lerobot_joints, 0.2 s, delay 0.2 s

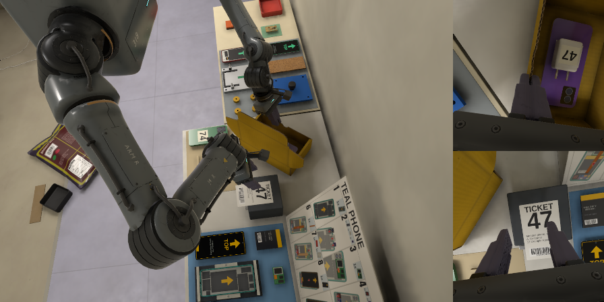R joints 59 53 -111 120 -34 -50 -60, 336 -199 933, 34 7 -94, 21 -98 0, 52. L joints 32 31 -79 90 -32 -46 -102, 399 74 845, 29 -18 -94, -53 -85 0, 3. Torso joints 616. Base. Camera 415 -652 1868, -16 50 -85, 99 9 -13
{"right_j1.pos": 58.8, "right_j2.pos": 53.1, "right_j3.pos": -110.9, "right_j4.pos": 119.8, "right_j5.pos": -33.5, "right_j6.pos": -50.5, "right_j7.pos": -59.5, "right_grip.pos": 55, "left_j1.pos": 31.9, "left_j2.pos": 31.3, "left_j3.pos": -78.9, "left_j4.pos": 90.4, "left_j5.pos": -32.2, "left_j6.pos": -46.3, "left_j7.pos": -102.2, "left_grip.pos": 3, "t1.pos": 616.1, "forward.pos": 0.0, "left.pos": 0.0, "turn_left.pos": 0.0}

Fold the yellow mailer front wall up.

{"right_j1.pos": 58.8, "right_j2.pos": 53.1, "right_j3.pos": -110.9, "right_j4.pos": 119.7, "right_j5.pos": -33.5, "right_j6.pos": -50.5, "right_j7.pos": -59.5, "right_grip.pos": 55, "left_j1.pos": 25.4, "left_j2.pos": 30.5, "left_j3.pos": -76.8, "left_j4.pos": 94.9, "left_j5.pos": -26.1, "left_j6.pos": -59.3, "left_j7.pos": -89.8, "left_grip.pos": 3, "t1.pos": 616.1, "forward.pos": 0.0, "left.pos": -0.1, "turn_left.pos": 0.0}
